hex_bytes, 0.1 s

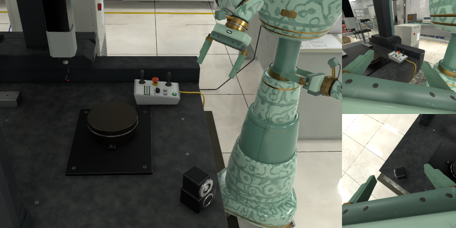R 152 565 1033, -42 79 -44, -75 -2 66, 110. L 448 672 1194, -70 7 71, 70 27 66, 110. Camera 1093, 2 58 81, 100 -3 0

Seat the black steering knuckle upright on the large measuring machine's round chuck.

86579F8127FD7BC815000800800800800800800000
